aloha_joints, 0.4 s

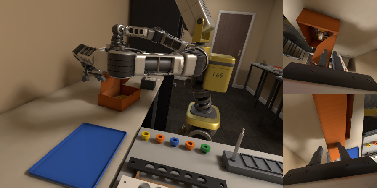R joints 108 3 -99 66 -63 78 -30, 489 75 1084, 0 26 -97, -100 0 0, 47. L joints 90 53 -91 83 -49 68 -69, 504 172 1027, 0 -71 -71, 100 0 1, 18. Torso joints 429. Base. Camera 7 909 1277, 31 -89 -34, -93 -36 9
[1.570, 0.924, -1.595, 1.456, -0.852, 1.182, -1.197, 0.16, 1.893, 0.060, -1.727, 1.145, -1.092, 1.361, -0.520, 0.43, 0.429, 0.000, 0.000, 0.000]

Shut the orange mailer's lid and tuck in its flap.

[1.465, 0.911, -1.563, 1.215, -0.807, 1.284, -1.424, 0.00, 1.887, 0.061, -1.731, 1.146, -1.098, 1.355, -0.525, 0.43, 0.429, 0.000, 0.000, 0.000]
